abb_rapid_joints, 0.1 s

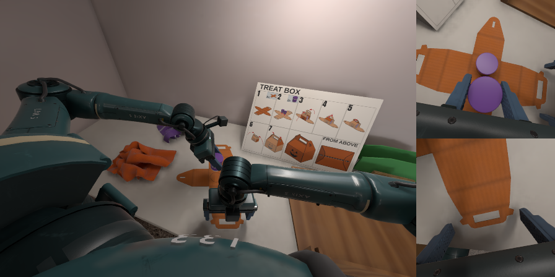R joints 80 -4 -101 102 -102 82 -106, 282 97 38, 0 -1 -100, 56 -83 1, 110. L joints 87 72 -102 127 -98 49 -1, 403 201 100, 28 -42 -86, -83 -56 1, 47. Torso joints 335. Base. Camera 99 46 510, 62 41 -67, 55 -84 0
T_ROB_R: MoveAbsJ [80.1,-3.6,-101.4,102.2,-102.2,82.3,-106.1], vmax, fine, tool0;
T_ROB_R: g_MoveTo 110.0;
T_ROB_L: MoveAbsJ [87.1,72.4,-101.7,126.6,-98.4,48.9,-1.4], vmax, fine, tool0;
T_ROB_L: g_MoveTo 47.0;
Set_torso [335.3];
Set_base [0.0,0.0,0.0];

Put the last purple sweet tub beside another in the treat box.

T_ROB_L: MoveAbsJ [87.1,72.4,-101.6,126.5,-98.0,48.9,-1.8], vmax, fine, tool0;
T_ROB_L: g_MoveTo 41.2;
Set_base [-0.1,-0.1,0.0];
